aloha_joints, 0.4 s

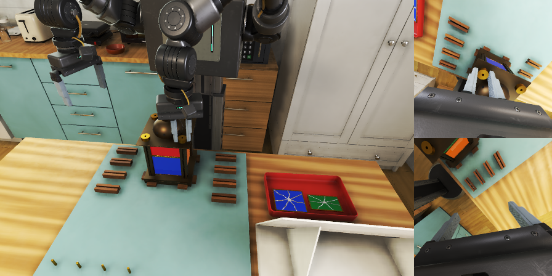R joints 132 32 -116 118 -72 29 101, 457 -232 273, 0 0 -100, 95 -31 0, 110. L joints 128 1 -132 101 -43 30 -154, 506 61 195, 0 0 -100, 31 -95 0, 24. Torso joints 780. Base. Camera 1005 224 610, -77 -14 -63, -19 98 1
[2.230, 0.012, -2.302, 1.763, -0.754, 0.528, -2.680, 0.22, 2.296, 0.558, -2.024, 2.062, -1.252, 0.512, 1.764, 1.00, 0.780, 0.000, 0.000, 0.000]

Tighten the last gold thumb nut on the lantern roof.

[2.236, 0.006, -2.314, 1.765, -0.738, 0.529, -2.777, 0.35, 2.296, 0.559, -2.024, 2.062, -1.252, 0.512, 1.764, 1.00, 0.780, 0.000, 0.000, 0.000]
